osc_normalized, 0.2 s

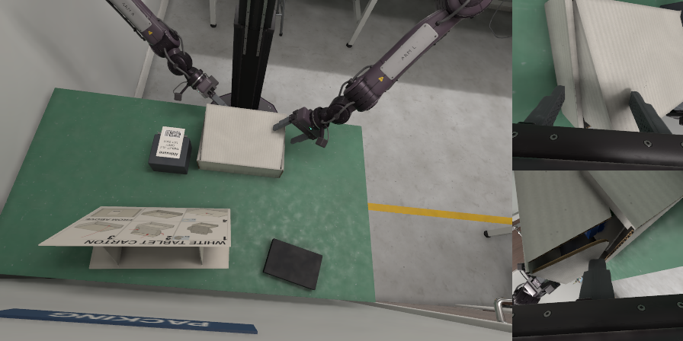R 310 -68 102, 42 78 -47, -54 -20 -82, 0. L 394 144 121, 2 -61 -79, -12 -79 60, 83. Base. Camera 865 -12 931, -37 8 -93, -7 99 11

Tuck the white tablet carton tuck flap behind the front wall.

[-0.001, -0.003, -0.017, 0.000, 0.000, 0.000, 0.99, -0.015, 0.001, -0.040, -0.003, -0.086, 0.000, -0.49, 0.000, 0.000, 0.000]
